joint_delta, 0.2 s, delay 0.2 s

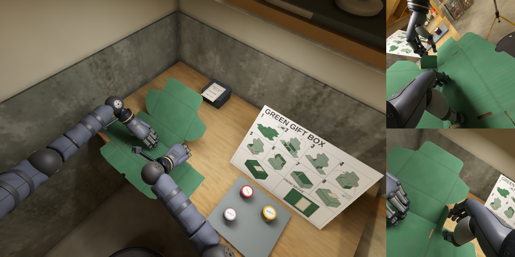R joints 43 13 -66 94 -5 -83 85, 591 -6 926, 29 10 -95, 92 -30 25, 31, tips 15 24 124, 21 70 126, 4 70 125, -13 71 122, -28 73 110. L joints 50 18 -32 46 73 -85 -95, 616 175 866, 9 -3 -100, 16 99 -1, 89, tips 15 5 125, 22 -99 125, 4 -99 125, -12 -99 122, -28 -99 105. Torso joints 773. Base. Camera 242 -206 1714, 53 20 -83, 40 -92 3

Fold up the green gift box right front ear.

R428527363635269455574505t500497500i500502500m500502500r500502500l500502500 L503494500476502503482485t497493500i499500500m500501500r500500500l500500500 T499 B500500500
